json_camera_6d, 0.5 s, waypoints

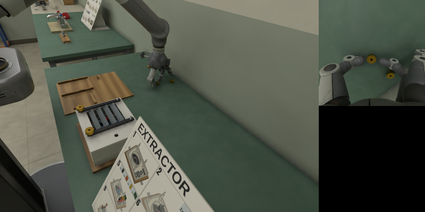R -13 -133 971, -5 78 62, 47 -53 70, 37, tips 0 -31 158, 30 119 162, 0 29 160, -30 122 159. Base. Camera 511, 5 -78 -63
{"arm": {"position": [-0.013, -0.133, 0.971], "rotation": [-0.882, -0.329, 0.339, 0.469, -0.533, 0.704], "gripper": 0.037, "thumb": [0.000, -0.031, 0.158], "index": [0.030, 0.119, 0.162], "middle": [0.000, 0.029, 0.160], "ring": [-0.030, 0.122, 0.159]}, "base": [0.000, 0.000, 0.000]}

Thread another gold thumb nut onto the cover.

{"arm": {"position": [-0.014, -0.125, 0.978], "rotation": [-0.882, -0.328, 0.339, 0.469, -0.535, 0.703], "gripper": 0.036, "thumb": [0.000, -0.029, 0.158], "index": [0.030, 0.124, 0.157], "middle": [0.000, 0.027, 0.160], "ring": [-0.030, 0.126, 0.156]}, "base": [0.000, 0.000, 0.000]}
